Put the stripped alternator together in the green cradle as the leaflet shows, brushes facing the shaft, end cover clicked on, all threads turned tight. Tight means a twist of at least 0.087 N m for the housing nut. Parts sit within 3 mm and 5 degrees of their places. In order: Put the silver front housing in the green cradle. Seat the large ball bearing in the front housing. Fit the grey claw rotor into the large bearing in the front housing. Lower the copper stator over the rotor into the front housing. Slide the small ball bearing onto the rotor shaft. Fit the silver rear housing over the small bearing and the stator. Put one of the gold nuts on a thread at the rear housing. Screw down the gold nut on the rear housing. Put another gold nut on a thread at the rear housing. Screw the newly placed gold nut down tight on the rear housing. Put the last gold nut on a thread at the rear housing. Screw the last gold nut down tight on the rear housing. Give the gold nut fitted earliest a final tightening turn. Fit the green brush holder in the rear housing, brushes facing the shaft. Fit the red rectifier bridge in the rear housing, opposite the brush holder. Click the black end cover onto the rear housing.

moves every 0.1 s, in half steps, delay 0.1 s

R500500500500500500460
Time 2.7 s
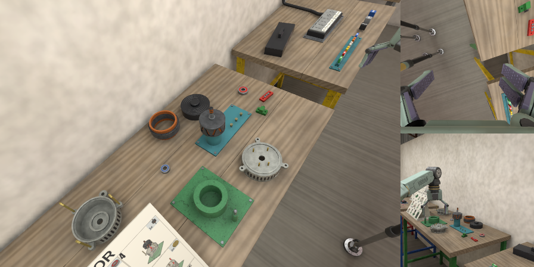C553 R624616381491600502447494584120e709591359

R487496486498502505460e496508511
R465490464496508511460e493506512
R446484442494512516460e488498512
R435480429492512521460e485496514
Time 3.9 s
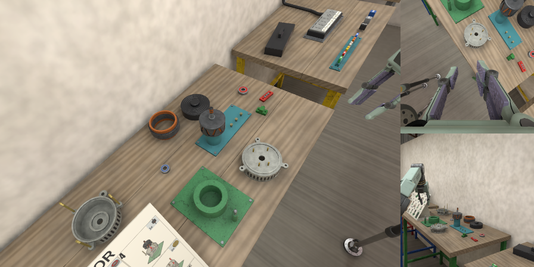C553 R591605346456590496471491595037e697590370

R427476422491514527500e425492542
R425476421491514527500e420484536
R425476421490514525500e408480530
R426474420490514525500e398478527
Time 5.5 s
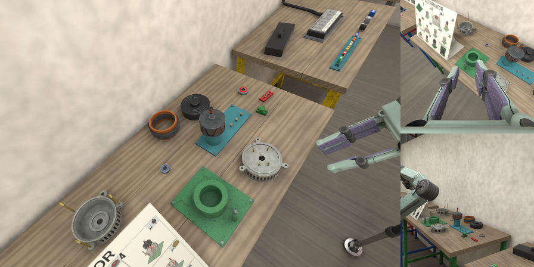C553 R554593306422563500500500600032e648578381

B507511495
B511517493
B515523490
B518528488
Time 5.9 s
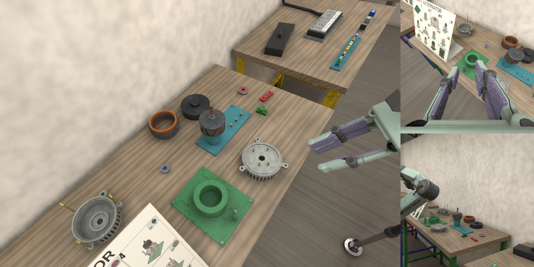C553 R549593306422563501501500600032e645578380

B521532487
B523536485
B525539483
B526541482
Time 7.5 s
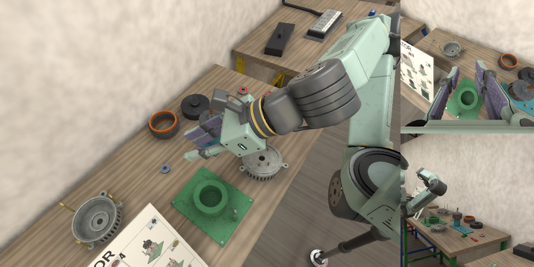C553 R489593316424563514518500598032e596578371

hold
hold
hold
hold
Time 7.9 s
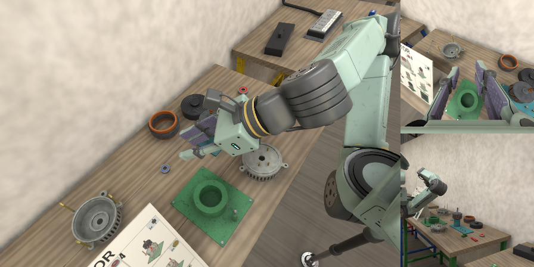C553 R488593316424563515519500598032e593578371

hold
R475516494494518492500e448476491
R452532489488536484500e374472492
R437544482486546481500e322486493
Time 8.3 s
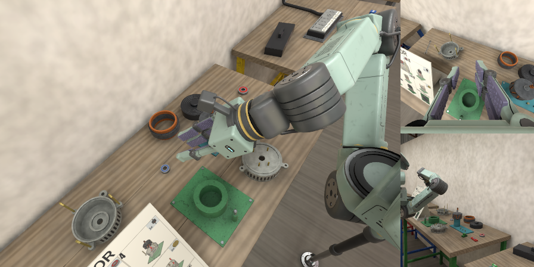C553 R485595315427566519527502596032e590576371

R433546480484552479500e310502482
R430548480484556479500e321504461
R422552476482562476500e331512444
R414558474479566476500e335530436
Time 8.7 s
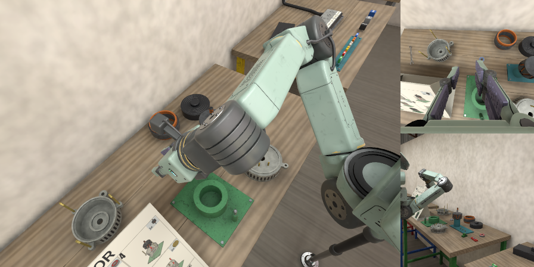C553 R470605311449579534561506579032e553575367

R411562474476568478500e355540433
R411564471474568482500e383536433
R411562471470568487500e405536436
R411560471467566492500
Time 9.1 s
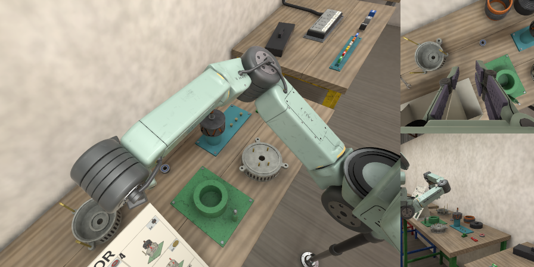C553 R452618306481591536591504540032e523582353

R407562472465568496500
R410560472464568499500e443542453
R410560472466568501500
R415554473467562502500
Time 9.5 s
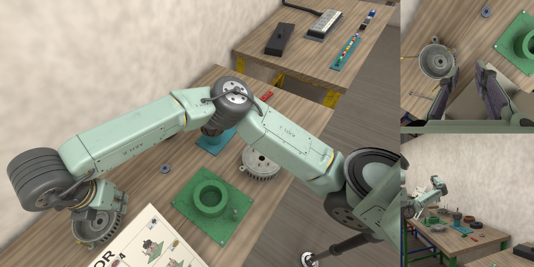C553 R433630300498598517599504490032e508591341

R430546480472550503500
R450532487480536503500
R475514494490518503500
R492504499
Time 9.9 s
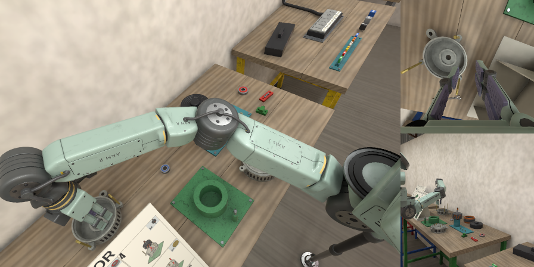C553 R421639296501600501591499459032e500599333

hold
hold
R498526501
R497554500
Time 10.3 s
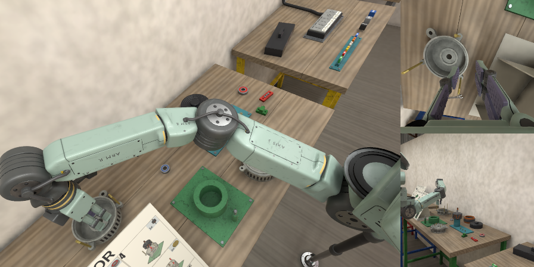C553 R420639295500600500591500458032e500599333

R498578501
R498586501498500501500
R498576501
R497562500
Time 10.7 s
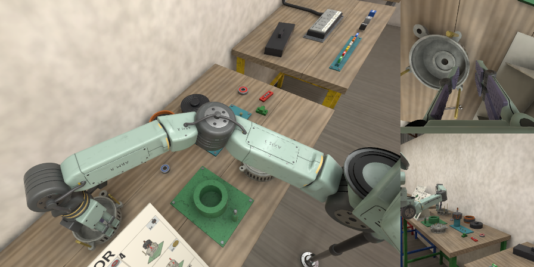C553 R420653296500600500591500458032e499606337

R499548498
R500536500
R500520500
hold
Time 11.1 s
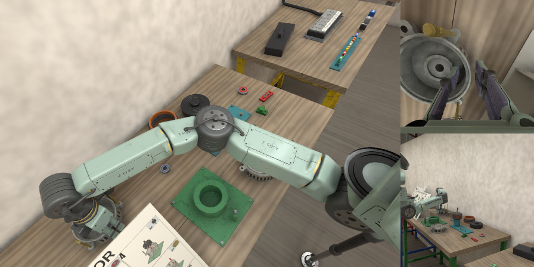C553 R420665296500600500591500458032e499611339

hold
R500498500500500500468
hold
hold
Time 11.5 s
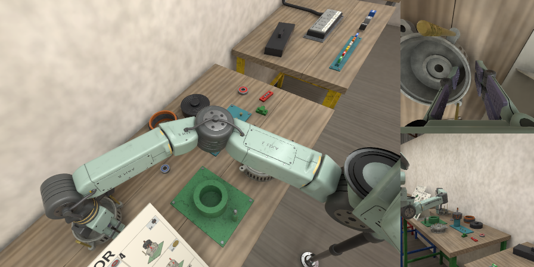C553 R420665296500600500591500458029e499611339

hold
hold
R500500500
hold
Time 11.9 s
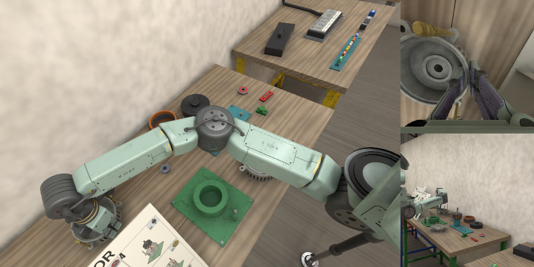C553 R420665295499600500591500458009e499611339

hold
hold
hold
R500498500
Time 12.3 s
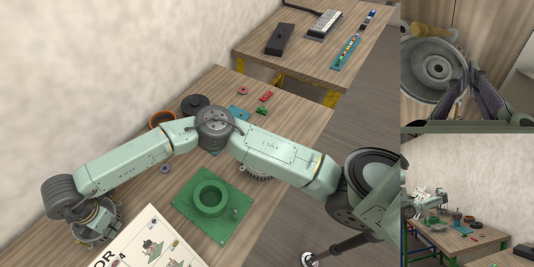C553 R420665296499600500591501458008e499611339

R500484500
R500470500
R500460500
R500458500504500505500
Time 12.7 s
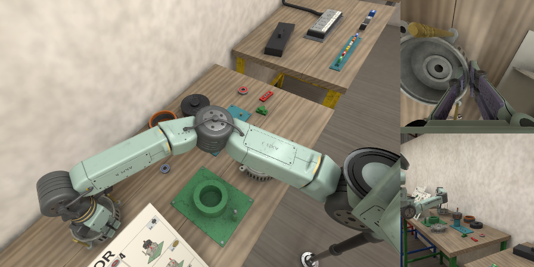C553 R420662296501600499591499458008e499610338

R500472500
hold
hold
R510492513500478503500
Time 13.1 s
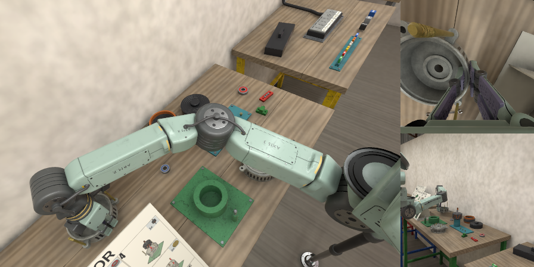C553 R420658296500600500591500458008e499608338

R517488527501454504500
R523486538502438503500
R525488541502430503500
R529488543502426503500
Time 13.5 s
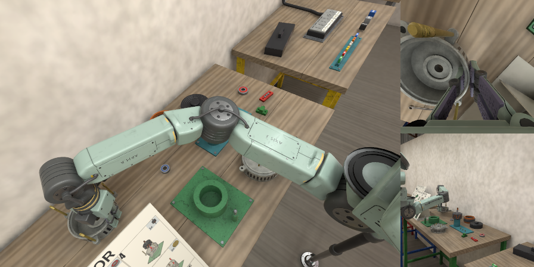C553 R423656301499600500600501492008e502607343

R531486545501428502500
R529486543501426502500
R527486543501426502500
R528486544502426503500
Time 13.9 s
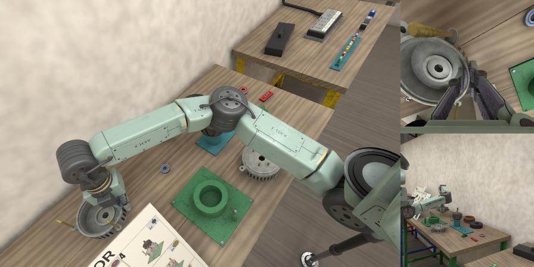C553 R430654310499600500589501545008e508608352

R528486544500426503500e529512539
R529486543500426503500e527514537
R529488543498426501500e532510536
R532486536498424501500
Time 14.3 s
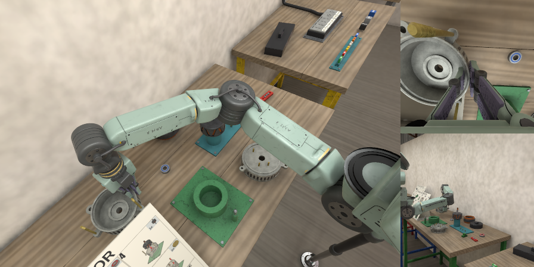C553 R436652320499600500553500585008e514609359

R534486529498426501500e534490529
R537486523498426501500e534480525
R539486516500426500500e536486525
R542488506498428501500e527500522
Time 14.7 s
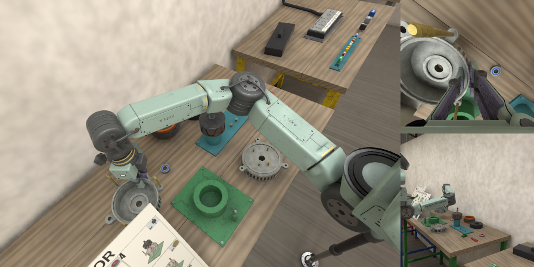C553 R443650326499600500501500600008e521608366

R546488498497426500500e530502523
R548486494499426498500e533482518
R550486490499426498500e532480516
R552486486498426497500e528494517
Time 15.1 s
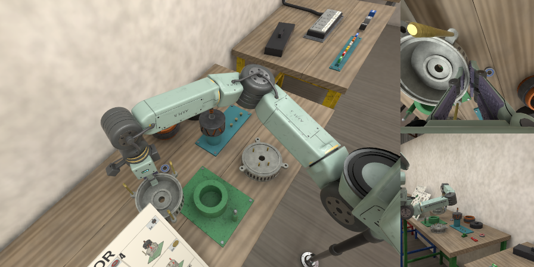C553 R452649325499600501449499586008e528606370

R551488485498426497500e525502516
R550488487498426497500e528484511
R550486487499426496500e528486511
R550486487499428496500e522502513
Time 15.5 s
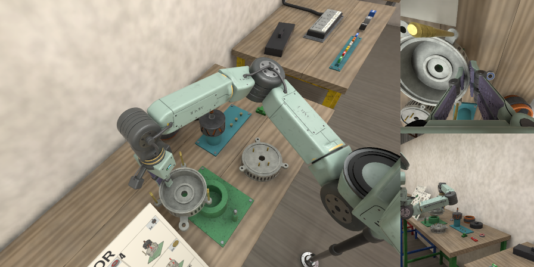C553 R463647322500600501411499546008e534604374

R550488487499428496500e520508513
R550488487500426497500e527488510
R548488487500430497500e526484508
R540488490499442496500e514496505
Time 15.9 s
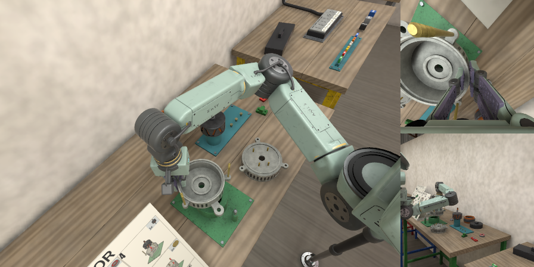C553 R474645320499600502400499494008e540603376

R527492492499460496500e504510505
R515494496499478496500e501504502
Re496498498
hold
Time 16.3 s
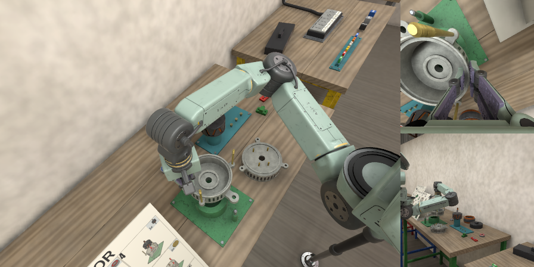C553 R479644318499600501405500469008e543604378

R500498500502500496500
R500498500501500494500
hold
hold
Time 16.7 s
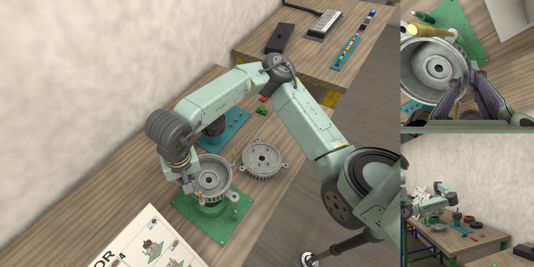C553 R479644318501600501405501469008e542604378

R501494474502500496500
R503494450
R502502456502500496500
R502512479
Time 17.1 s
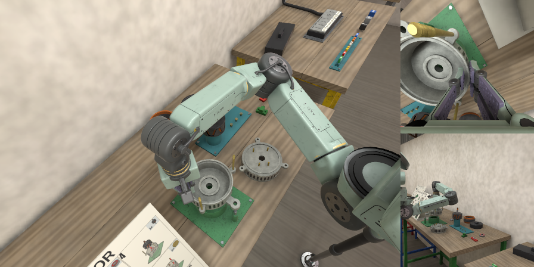C553 R479644312502600502405502469008e539602376

R501516494499500496500
R500518497
R500522500
R501526502
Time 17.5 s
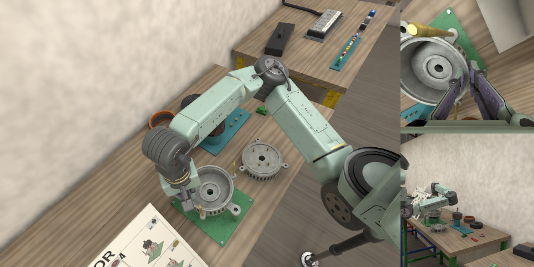C553 R479648311503600501405503469008e537603375

R501526502
R502518499
R500508500
hold
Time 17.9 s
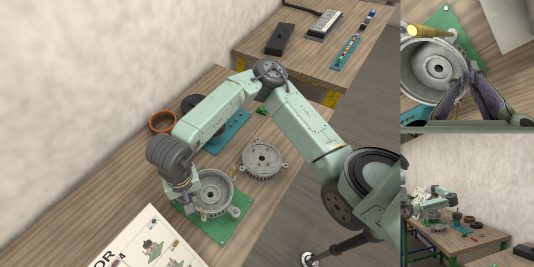C553 R479653311503600502405503469008e537606376

hold
R500504500500500500516
hold
hold
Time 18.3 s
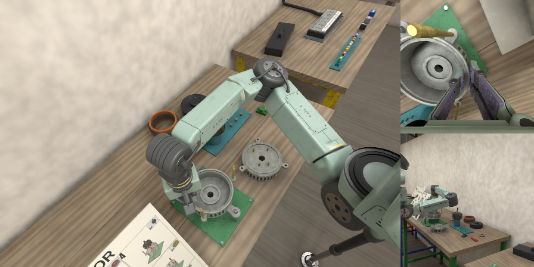C553 R479653311502600502405503469010e537606376

hold
hold
hold
R500486500
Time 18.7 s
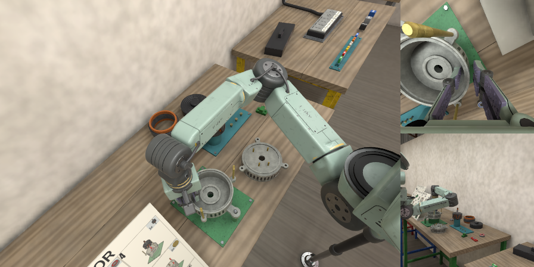C553 R479653311503600502405503469024e537606376

R500462500
R500438500
R502426499
R500420500
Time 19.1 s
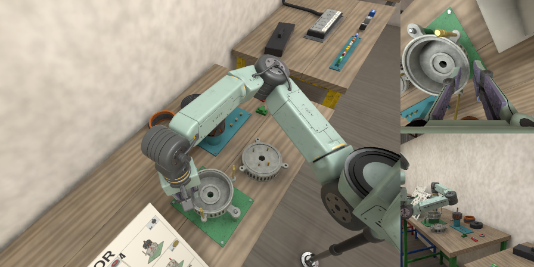C553 R479644311503600502405503469024e537603375

R500422500
R499430498
R499444498
R505456514500506500540
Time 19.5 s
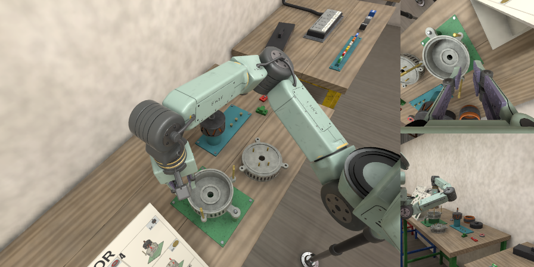C553 R479629311503600502405503469024e537595372

R517462540500518500540
R529470569500530500540
R538486589500536500539
R541498599500538500500
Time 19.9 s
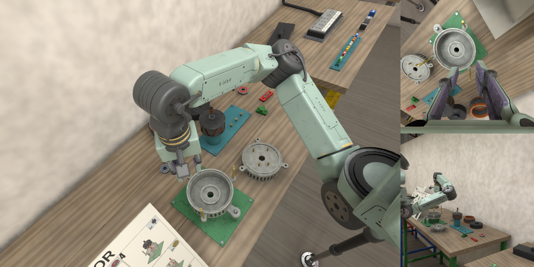C553 R483622320503600501401503484038e544592374

R542502601502538499500
R542500601503538500500
R541498599501538502500e594492512
R542500601500538500500e598478502
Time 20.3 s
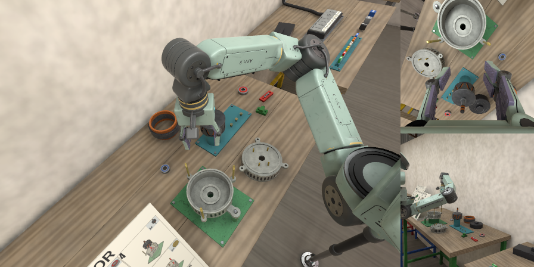C553 R492622341502600501401502511066e562594380

R542500601502538499500e589484499
R543500598503538500500
R542500601501538502500
R544498602500538500500
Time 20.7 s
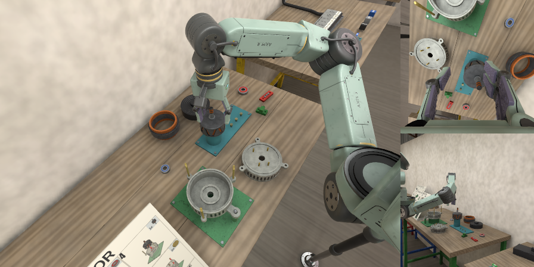C553 R501622363502600500408502539066e580592381

R542498601502538499500
R541500599502538499500
R542500601503538500500
R542500601501538502500
